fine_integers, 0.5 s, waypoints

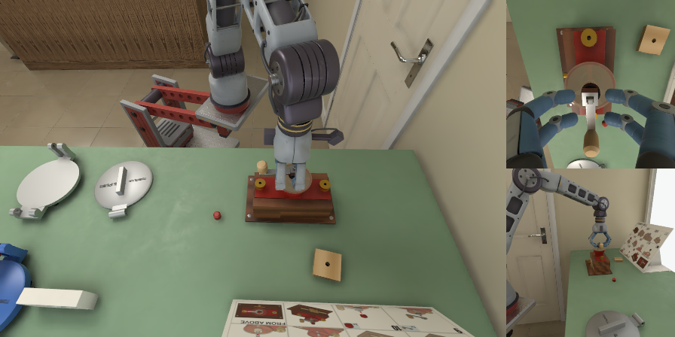R 722 -401 147, -1 0 -100, 40 -91 -1, 38, tips 18 -27 131, 18 27 130, -18 27 130, -18 -26 130. Camera 808 -699 593, -29 50 -81, 89 45 -4
72249,-40105,14719,-30685,-6482,190,3826,1845,-2744,13086,1842,2682,13028,-1842,2677,13010,-1842,-2627,13015

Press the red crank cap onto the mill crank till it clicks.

67974,-43419,20965,-31938,-3399,-1531,3848,1843,-2738,13087,1842,2687,13017,-1842,2620,13022,-1842,-2656,13026
